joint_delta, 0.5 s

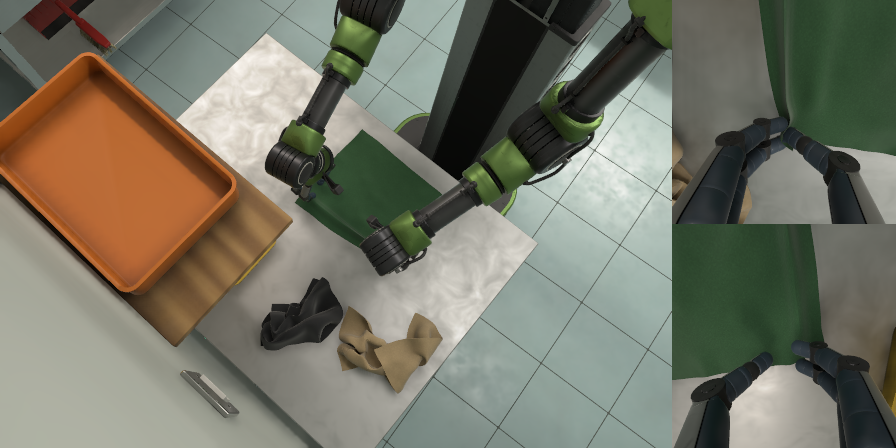R joints -11 5 68 8 -108 13, 410 -145 851, 7 0 -100, 100 -4 7, 22, tips 0 -21 145, 12 16 146, -12 19 146. L joints -17 9 63 9 -106 15, 420 102 850, 8 0 -100, -100 4 -8, 0, tips 0 8 145, 12 -5 146, -12 -3 146. Torso joints 842. Base. Camera 729 210 2141, -21 -19 -96, -66 75 0

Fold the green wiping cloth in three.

R501506493504486500521t500490501i500513500m500510500 L500500500500500500501t500476486i500519490m500518490 B500500500
